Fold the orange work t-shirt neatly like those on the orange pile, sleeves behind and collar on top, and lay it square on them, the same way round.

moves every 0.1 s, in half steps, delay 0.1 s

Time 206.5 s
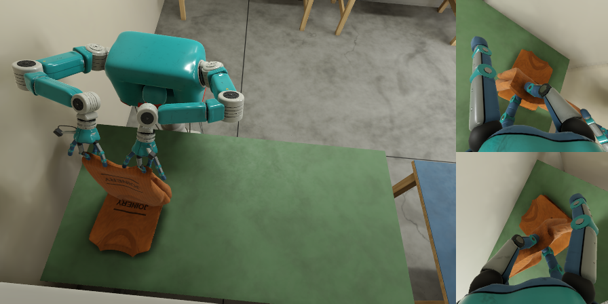C562 R376737367485576437530565570001t500507619i575500622m500521620r424500622e323704438 L431737354484576437471435430002t500492619i583500619m500477621r424500622e508706407

R479496469492492503500 L482496477492492503500
R482496468492494501500 L482496477492494503500
R484496468492494501500 L486498476492494501500
R488498466492494503500 L490498475492494501500
R488498466490496504500 L490496475490496504500
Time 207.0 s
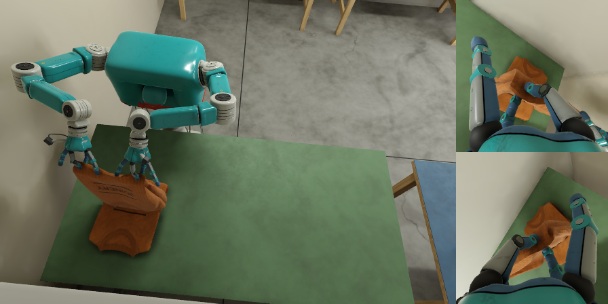C562 R371737357487571431524570567001t500507619i575500622m500521620r424500622e321707438 L426737347487571431476430432002t500492619i583500619m500477621r424500622e502707405

R492498465488498502500 L491496473489498504500
R494498463488498502500 L493498469488498502500
R493498461488498502500 L492498465488500502500
R491496461486500502500 L493498461486500502500
R493496459486500502500e511506492 L493496459486500502500
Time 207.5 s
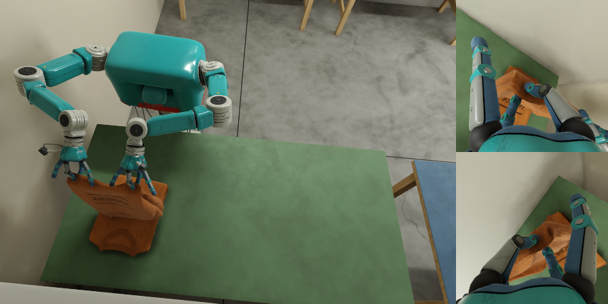C562 R369737346486563424521577560001t500507619i575500622m500521620r424500622e323711435 L424737337486563424478423440002t500492619i583500619m500477621r424500622e499709404

R493498457486500502500 L493496457486500502500
R493498457486500502500 L492498455486500502500
R492498455486500502500 L492498453487500504500
R492498455486500502500 L492498453487500504500
R493498457486500502500 L494496452486500502500
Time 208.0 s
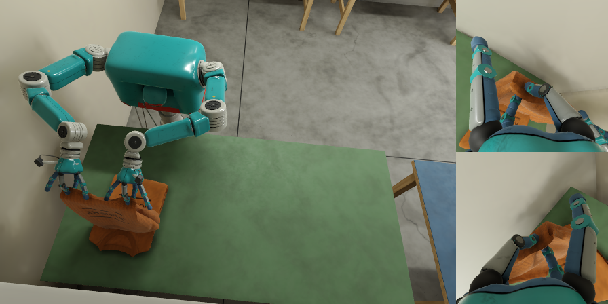C562 R367737333485553417520584550001t500507619i575500622m500521620r424500622e327714432 L422737324485553417481416450002t500492619i583500619m500477621r424500622e494714402

R495498456486500502500 L492498455486500502500
R493498457488500502500 L492498455488500502500
R493500457488500502500 L494498454488500502500
R493500457486500502500 L493498457486500502500
R493500459488500502500 L493500459488500502500
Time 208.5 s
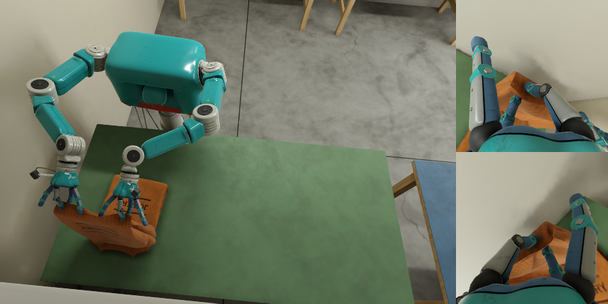C562 R365738320484543411518590540001t500507619i575500622m500521620r424500622e333719428 L419738310484543411482410460002t500492619i583500619m500478621r424500622e486719401

R493502459488500502500 L493502459488500502500
R493504459488500502500 L491504459488500502500
R493506459490500502500 L491504459489500504500
R493504461490500502500 L494504463490500504500
R494506466490500502500 L494504466492500501500
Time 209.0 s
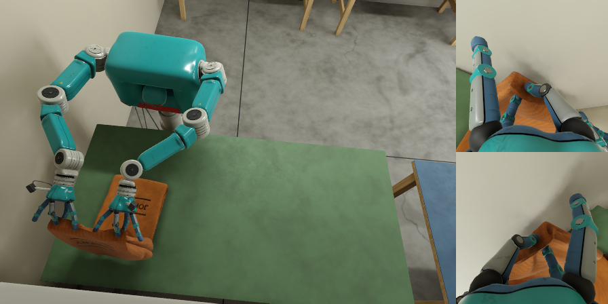C562 R362740308483535408517593532001t500507619i575500622m500521620r424500622e342725424 L417740299483535408484407468002t500492619i583500619m500478621r424500622e476725401

R496504474492500501500 L496502474492500501500
R495500483494500501500 L495500483
L499498492496498501500
hold
R500496502
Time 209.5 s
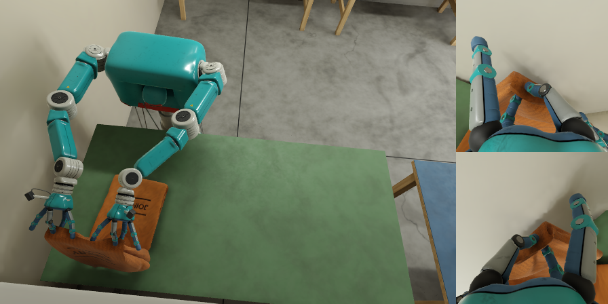C562 R362741304483531406516595528001t500507619i575500622m500521620r424500622e347728422 L416741294483531406485405472002t500492619i583500619m500478621r424500622e467729403

hold
hold
hold
hold
hold
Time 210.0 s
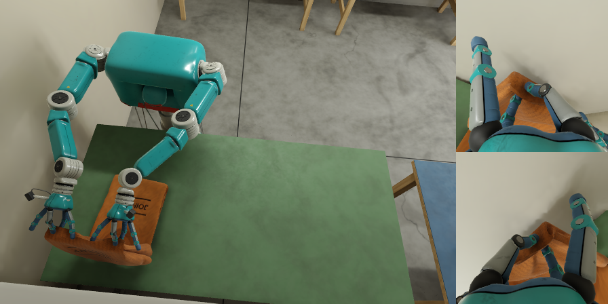C562 R362741304483531406516595528001t500507619i575500622m500521620r424500622e347728422 L416741294484531406485405472002t500492619i583500619m500478621r424500622e467729403

L501494504
hold
hold
hold
hold
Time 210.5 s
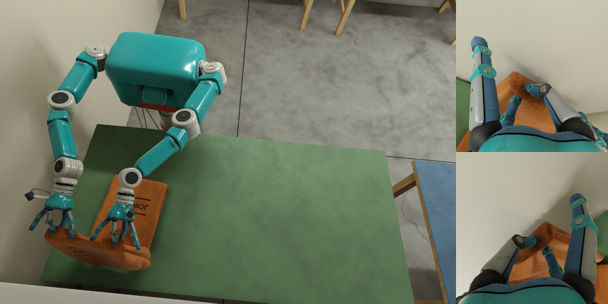C562 R362741304483531406516595528001t500507619i575500622m500521620r424500622e347728422 L416740294484531406484405472002t500492619i583500619m500478621r424500622e468729403

hold
hold
hold
hold
hold
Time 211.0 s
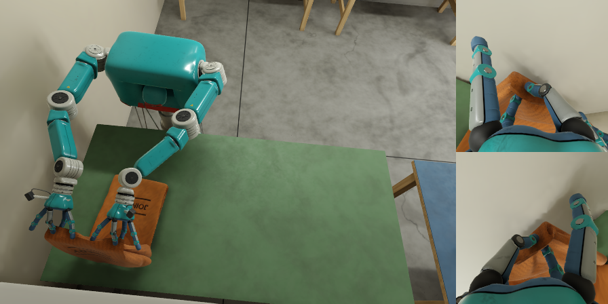C562 R362741304483531406516595528001t500507619i575500622m500521620r424500622e347728422 L416740294484531406485405472002t500492619i583500619m500478621r424500622e468729403

hold
hold
hold
hold
hold
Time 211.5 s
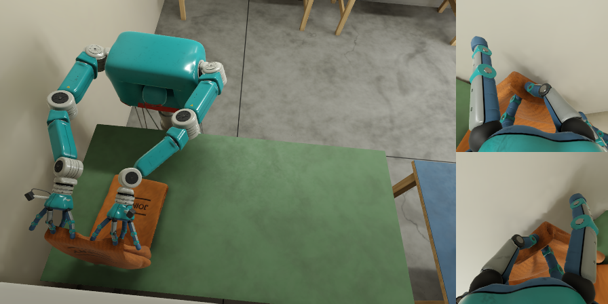C562 R362741304483531406516595528001t500507619i575500622m500521620r424500622e347728422 L416740294484531406485405472002t500492619i583500619m500478621r424500622e468729403

hold
hold
hold
hold
hold
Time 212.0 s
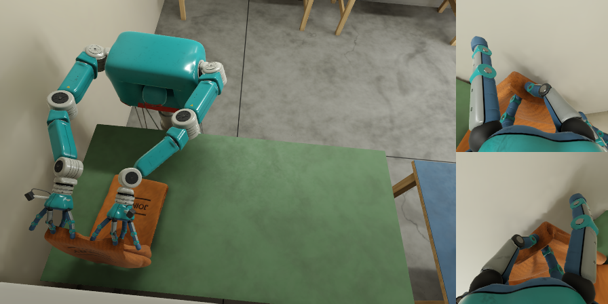C562 R362741304483531406516595528001t500507619i575500622m500521620r424500622e347728422 L416740294484531406485405472002t500492619i583500619m500478621r424500622e468729403

R498502502 L500502502
R498508502 L498508500
R496516503 L496516501
R494520503 L496520503
R496522503 L496522503
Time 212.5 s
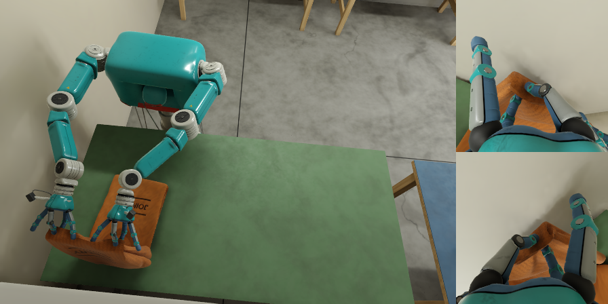C562 R361745304483531406516595528001t500507619i575500622m500521620r424500622e346730422 L416744294484531406485405472002t500492619i583500619m500478621r424500622e467731403

R498520502 L498522502
R498518502 L498518502
R499514504 L499512504
R502508512502500500500 L500508512502500500500
R504504522 L504504522
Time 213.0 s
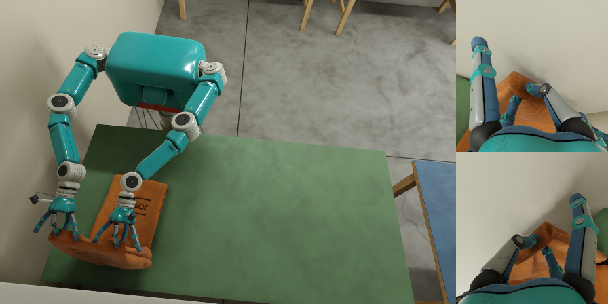C562 R360750304483532407516594529001t500507619i575500622m500521620r424500622e344732422 L415750295484531407484406471002t500492619i583500619m500478621r424500622e468733402

R505502530502500500500e467486510 L507504529502500500500
R504502534 L508504533502500500500e547482490
R506502535502500500500 L508502535502500500500e543480493
R506504535 L508502535502500500500
R506506534504498501500 L505506532504500499500
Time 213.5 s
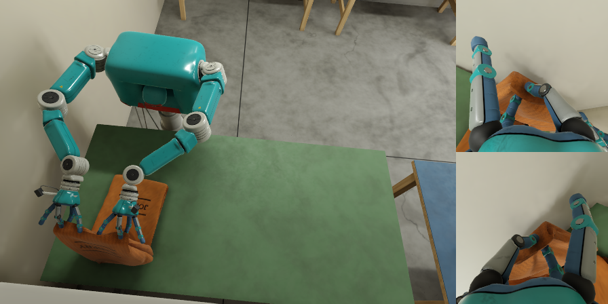C562 R362752313483533407517594530001t500507619i575500622m500521620r424500622e335729425 L417752303484533407484406469002t500492619i583500619m500478621r424500622e481728399

R505506530 L505506528
R502508526502500500500 L504508526502500500500
R504510526502500500500 L506510525504500499500
R504510524504500499500 L506510523
R506510523 L504512524502500502500
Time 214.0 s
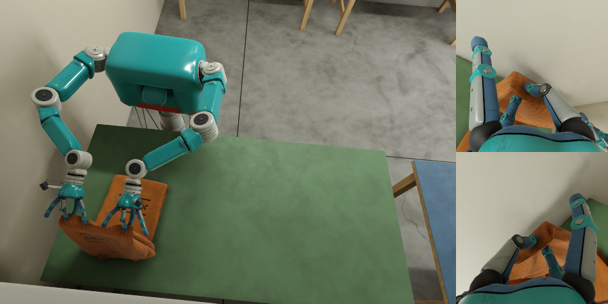C562 R363755319484536408516593534001t500507619i575500622m500521620r424500622e330729427 L418755309484536408483407466002t500492619i583500619m500478621r424500622e486728399

R504512524502500500500 L504514524504500499500
R504514524504500499500 L504514524504500499500
R504514524 L504514524
R504514524502500500500 L504514522502500500500
R504514522502500500500 L505514519504500499500
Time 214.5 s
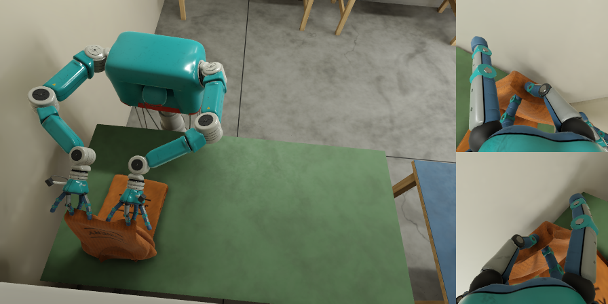C562 R364760325484539409517592536001t500507619i575500622m500521620r424500622e326730428 L419760315484539409483408464002t500492619i583500619m500478621r424500622e490728398

R503514518502500500500 L503514518
R502510514502500500500 L502510514
R502506510 L502506510502500500500
R501502508 L501502508
hold
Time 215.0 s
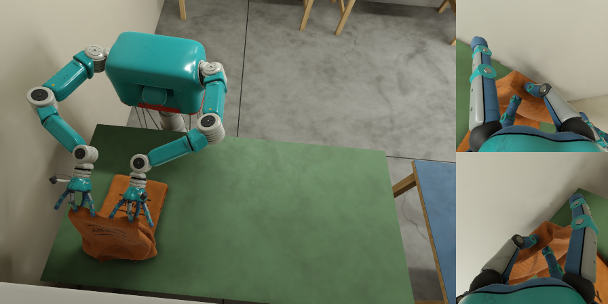C562 R365763328484540410518591537001t500507619i575500622m500521620r424500622e325731429 L419763318484541410482409462002t500492619i583500619m500478621r424500622e492729398

R500496502
hold
R500496502
hold
hold
hold
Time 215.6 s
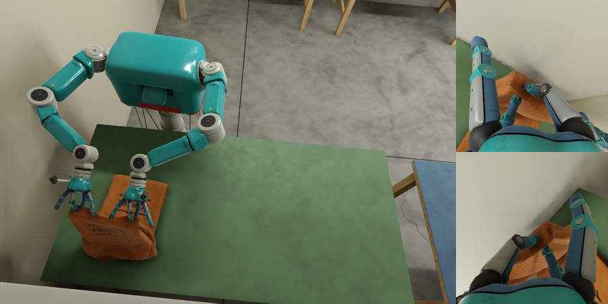C562 R365763328484540410518591538001t500507619i575500622m500521620r424500622e325731429 L419763318484541410482409462002t500492619i583500619m500478621r424500622e492729398

hold
R501494508 L501494506
R502492514502500500500 L502492512
R503490520 L505490519
R504488524e491482508 L506488525
R505486528502500500500e491480508 L505488528502500500500
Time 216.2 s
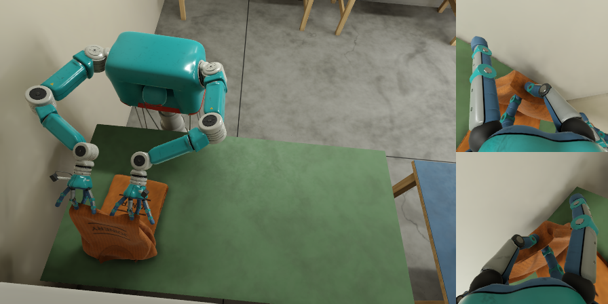C562 R365762331484541410518591538001t500507619i575500622m500521620r424500622e323729430 L420762322484541410482409462002t500492619i583500619m500478621r424500622e494728398

R505486530e489486508 L505486530
R505488532502500502500e487494508 L505486532502500500500
R505486532502500502500e489490508 L505486532504500499500
R505486532502500500500 L505486532
R505484532502500500500 L505486532502500500500
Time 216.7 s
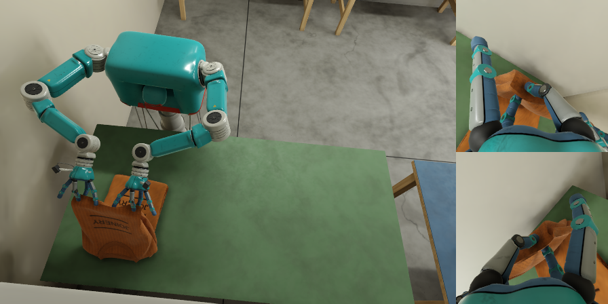C562 R367759339484543411518590540001t500507619i575500622m500521620r424500622e320725432 L421759329484544411482411459002t500492619i583500619m500478621r424500622e498724399

R505486532502500500500 L505488532e509482505
R505486532502500500500 L507486531502500500500
R505486532502500500500 L507486531
R505486532502500500500 L505486532502500500500
R505486532502500500500 L505486532502498500500
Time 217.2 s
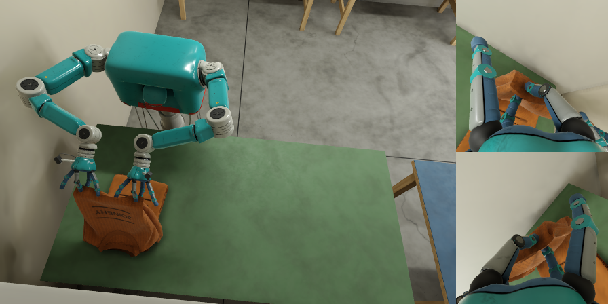C562 R368757347484545412518589542001t500507619i575500622m500521620r424500622e317723434 L423756337484545412481411458002t500492619i583500619m500478621r424500622e501720400

R505486532502500500500 L505486532502498500500
R505484532502500500500 L505486532502500500500
R505484530 L507484529502500500500
R505482530e495482509 L505482528
R505480528 L505480528
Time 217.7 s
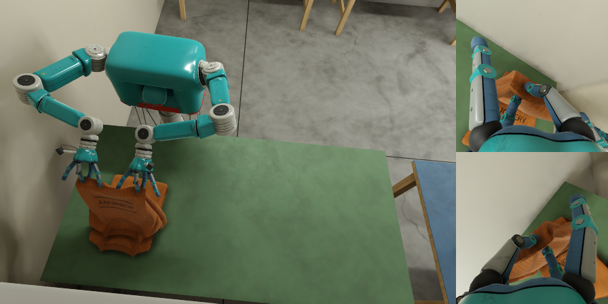C562 R370753355484546413519588544001t500507619i575500622m500521620r424500622e315719437 L424753345485547413481412456002t500492619i583500619m500478621r424500622e503717401

R504480526 L504480526
R504482522 L506482523
R503484518 L503484518
R502488514 L502486512
R501492508 L501492508
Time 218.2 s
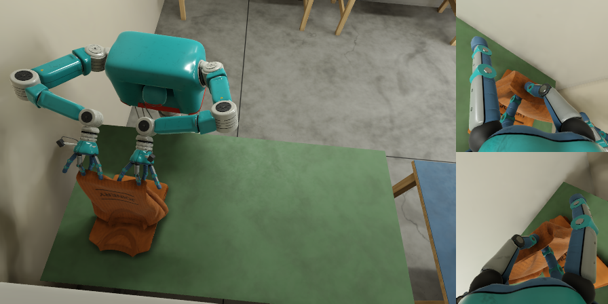C562 R371750360484546413519588544001t500507619i575500622m500521620r424500622e314717438 L425749350485547413481412456002t500492619i583500619m500478621r424500622e505714403

hold
hold
hold
hold
hold
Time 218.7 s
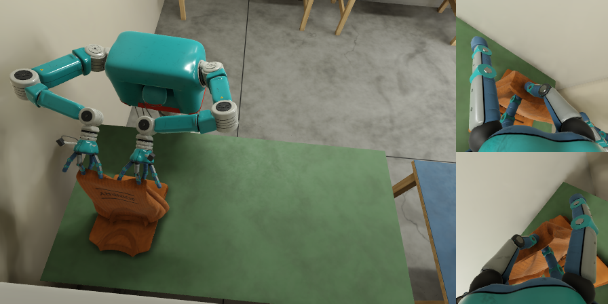C562 R370749360484547413519588544001t500507619i575500622m500521620r424500622e314717438 L425749350485547413481412456002t500492619i583500619m500478621r424500622e505714403

hold
hold
hold
hold
hold
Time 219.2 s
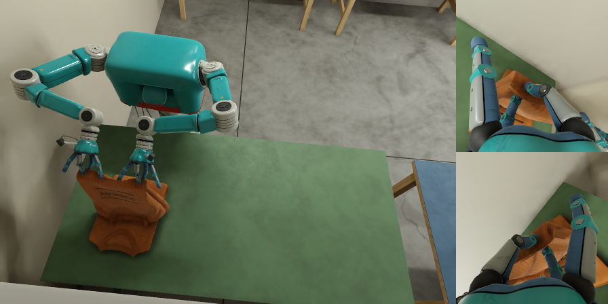C562 R371749360484547413519588544001t500507619i575500622m500521620r424500622e314717438 L425749350485547413481412456002t500492619i583500619m500478621r424500622e505714403

hold
hold
hold
hold
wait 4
R498488502 L498488502
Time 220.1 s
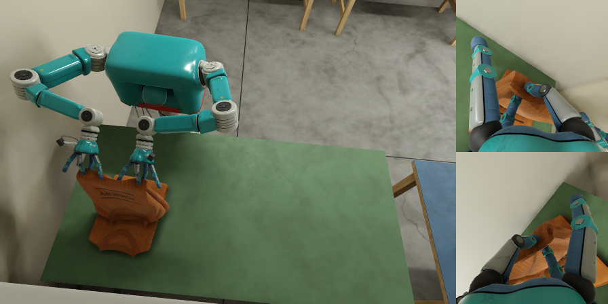C562 R371749360484547413519588544001t500507619i575500622m500521620r424500622e314717438 L425749350485547413481412456002t500492619i583500619m500478621r424500622e505714403

R498478500 L498478500498500500500
R495466497498500500500 L496466499
R495460495496500501500 L495460495496500501500
R494460491496500501500 L494458491e495480507
R494464487496500501500 L494464487496500503500e495482507
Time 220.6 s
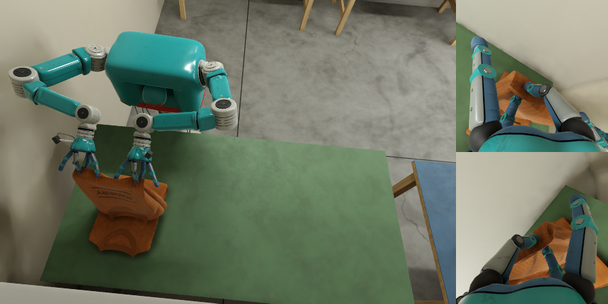C562 R369742358484545412519589542001t500507619i575500622m500521620r424500622e314714439 L424741348484545412481411458002t500492619i583500619m500478621r424500622e504711404

R493474485494500501500 L495476485494500503500e494496501
R495486481494500501500 L495488483494500501500e493504497
R494494475494500503500 L494494477494500501500e491508495
R493496471494500503500 L493496471494500501500e489508496
R494496466494498501500 L494496465494500501500
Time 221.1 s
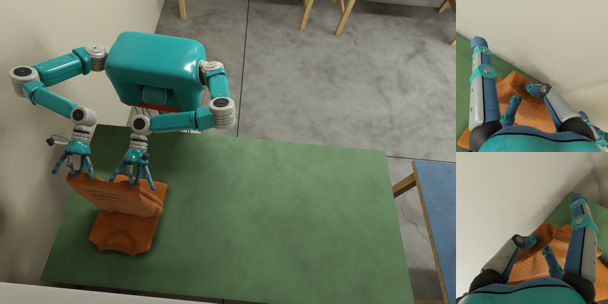C562 R367738351483541410517591538001t500507619i575500622m500521620r424500622e315714439 L422738342484541410483409462002t500492619i583500619m500478621r424500622e502711403

R494496463494500501500 L494494463494500501500
R493498461494500501500e512506490 L493494461494500501500
R493498459494500501500 L493496457494500501500
R493494457494500501500 L492496455492500501500
R492496455494500501500 L492496455492500501500
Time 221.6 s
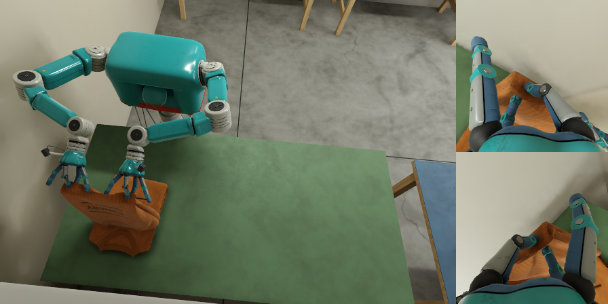C562 R365738340483536408517593534001t500507619i575500622m500521620r424500622e319717435 L420738330484536408483407466002t500492619i583500619m500478621r424500622e497715402

R494496454492500501500 L493496457494500501500
R493496457492500501500 L495496456494500501500
R493496459494500501500 L493496459494500501500
R493498459494500501500 L493496459494500501500
R493498461494500501500 L493496461494500503500
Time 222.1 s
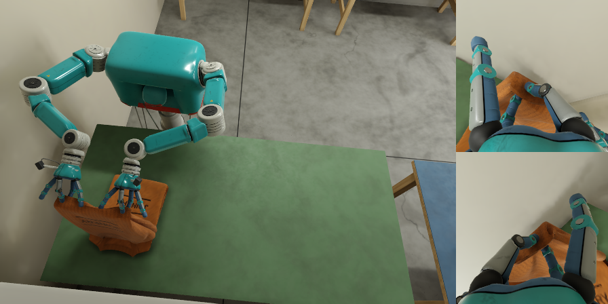C562 R363738327483531407516595529001t500507619i575500622m500521620r424500622e324721431 L418738317483532407484406471002t500492619i583500619m500478621r424500622e491719400

R494498463494498501500e520508488 L494498463492500503500e475510498
R494498463494498501500 L494500463492500501500
R494500463492500501500 L494498463494500501500
R494504463 L494502463494500501500
R494504463494500501500 L494504463494500501500
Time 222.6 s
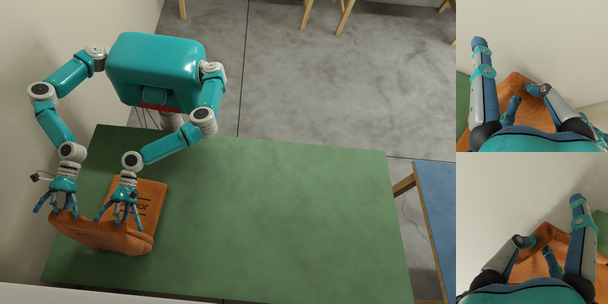C562 R361739316483527405515596524001t500507619i575500622m500521620r424500622e331724427 L416739306483526405485404476002t500493619i583500619m500478621r424500622e484723400

R494504463494500501500 L494504463494500501500
R494504463494500501500 L492504463494500501500
R494504466494500501500 L492504467494500501500
R495504470494500501500 L495504470
R496502478 L496502478496500501500
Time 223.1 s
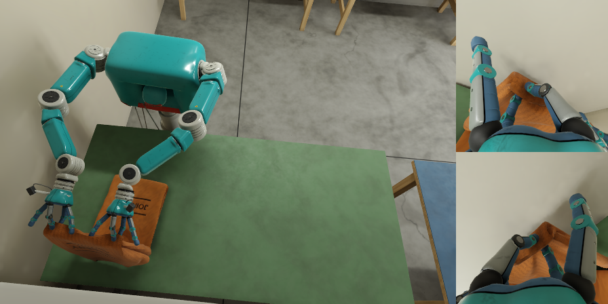C562 R360741306483522404514597520001t500507619i575500622m500521620r424500622e340730423 L414741296483522404486403480002t500493619i583500619m500478621r424500622e472729401

R498500486496500501500 L498500486
R499498494 L499498494
hold
L500494502
L500494502498500500500
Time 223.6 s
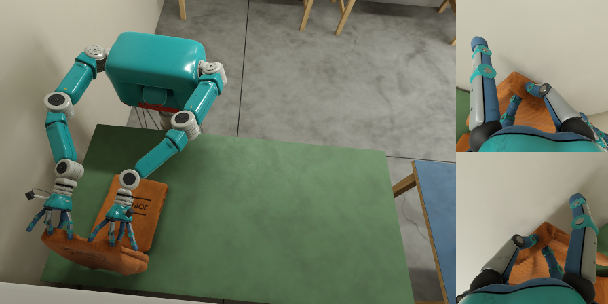C562 R359742303483521404514597518001t500507619i575500622m500521620r424500622e342731423 L414742293483521404486403481002t500493619i583500619m500478621r424500622e467731403

hold
hold
hold
hold
R500494502
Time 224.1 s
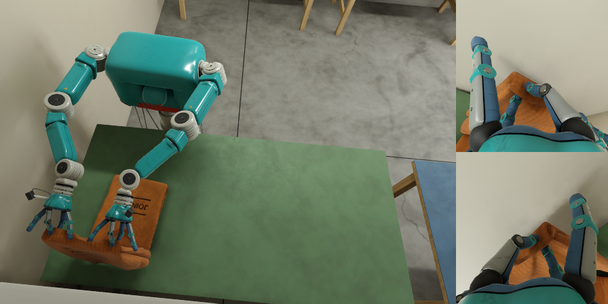C562 R359742303483521404514597518001t500507619i575500622m500521620r424500622e342731423 L414742293483521404486403481002t500493619i583500619m500478621r424500622e467732403

hold
hold
R500496502
hold
hold
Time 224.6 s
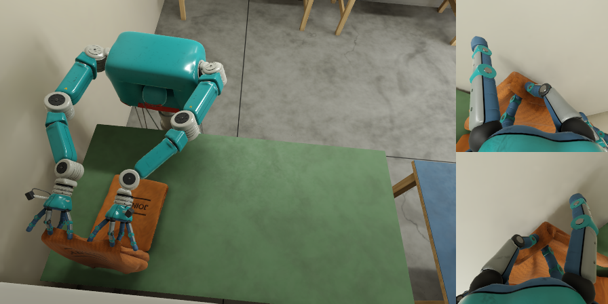C562 R359742303483521404514597518001t500507619i575500622m500521620r424500622e343731423 L414742293483521404486403481002t500493619i583500619m500478621r424500622e467732403

hold
hold
hold
hold
hold
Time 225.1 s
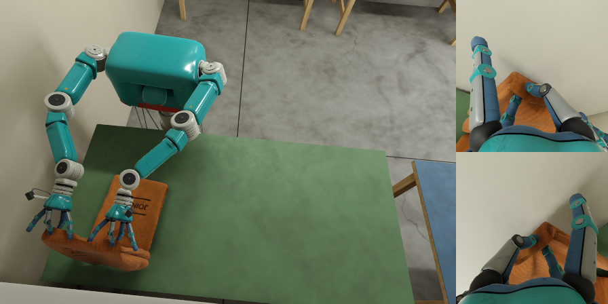C562 R359742303483521404514597518001t500507619i575500622m500521620r424500622e343731423 L414742293483521404486403481002t500493619i583500619m500478621r424500622e467732403

hold
hold
hold
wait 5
B503500500
B511500500
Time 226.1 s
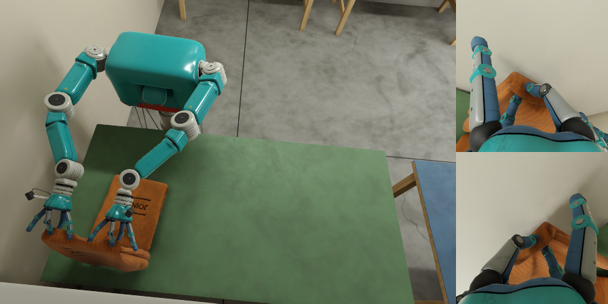C562 R359742303483520404514597518001t500507619i575500622m500521620r424500622e343731422 L414741293483521404486403482002t500493619i583500619m500478621r424500622e467732402

B518500500
B515500500
hold
L502488514
hold
